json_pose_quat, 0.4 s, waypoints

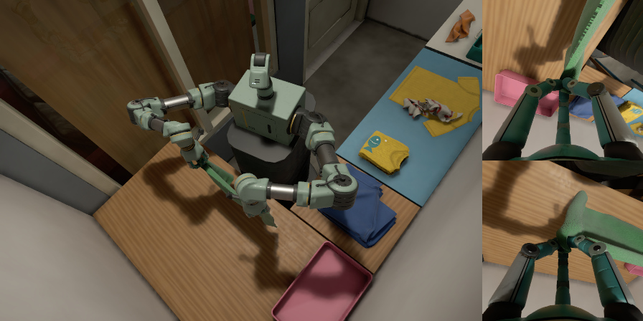R 362 -160 1111, 0 0 -100, 41 91 0, 6, tips 0 -9 148, 11 7 147, -9 6 148. L 435 166 1108, 0 0 -100, -72 -70 0, 2, tips 0 8 146, 3 -5 146, -13 -5 146. Base. Camera 674 439 2204, -32 -35 -88, -50 85 -16
{"right": {"position": [0.362, -0.160, 1.111], "rotation": [0.002, -0.207, -0.978, 0.000], "gripper": 0.006, "thumb": [0.000, -0.009, 0.148], "index": [0.011, 0.007, 0.147], "middle": [-0.009, 0.006, 0.148]}, "left": {"position": [0.435, 0.166, 1.108], "rotation": [0.000, -0.921, 0.389, 0.002], "gripper": 0.002, "thumb": [0.000, 0.008, 0.146], "index": [0.003, -0.005, 0.146], "middle": [-0.013, -0.005, 0.146]}, "base": [0.000, 0.000, 0.000]}

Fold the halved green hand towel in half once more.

{"right": {"position": [0.354, -0.158, 1.111], "rotation": [0.002, -0.132, -0.991, 0.000], "gripper": 0.034, "thumb": [0.000, 0.021, 0.127], "index": [-0.022, -0.013, 0.119], "middle": [0.024, -0.014, 0.117]}, "left": {"position": [0.427, 0.168, 1.108], "gripper": 0.031, "thumb": [0.000, -0.018, 0.128], "index": [-0.026, 0.016, 0.116], "middle": [0.020, 0.012, 0.120]}}
